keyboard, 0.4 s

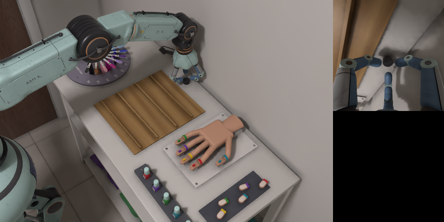R 81 1004 997, 9 99 6, 81 -11 58, 33, tips 0 -25 133, 21 12 133, -21 12 133. Base. Camera 1829, 0 77 64, 100 0 0

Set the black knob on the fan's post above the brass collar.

> f9
